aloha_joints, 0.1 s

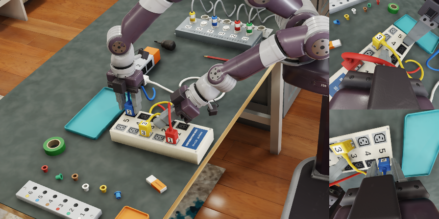R joints 63 43 17 73 2 47 -59, 285 -623 76, 3 0 -100, -9 -100 0, 40. L joints -72 88 -14 47 115 -8 -110, 319 -517 63, 37 -74 -56, -89 -46 1, 0. Torso joints 583. Camera 1371 26 1077, -69 -34 -63, -36 93 -11
[-1.254, 1.540, -0.237, 0.813, 2.010, -0.134, -1.915, 0.00, 1.103, 0.745, 0.292, 1.266, 0.036, 0.824, -1.035, 0.42, 0.583]

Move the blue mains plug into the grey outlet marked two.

[-1.255, 1.561, -0.221, 0.806, 2.135, -0.147, -2.036, 0.00, 1.103, 0.753, 0.289, 1.258, 0.036, 0.828, -1.035, 0.42, 0.581]
